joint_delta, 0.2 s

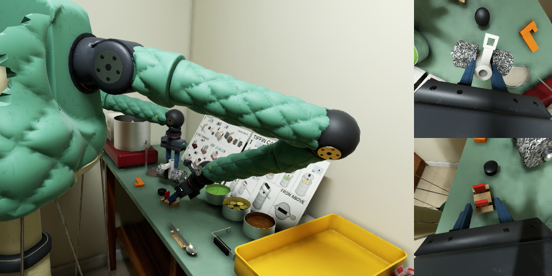R joints -1 81 -49 132 -111 20 -31, 408 -293 882, 25 66 -71, 93 -36 0, 50. L joints 73 9 -99 103 -109 83 -102, 576 -209 954, 0 1 -100, 31 95 1, 34. Torso joints 849. Base. Camera -616 -657 1442, 93 23 -27, 26 -96 7

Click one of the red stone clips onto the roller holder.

R500500500500501500499500 L502500501501502502500490 B500500500
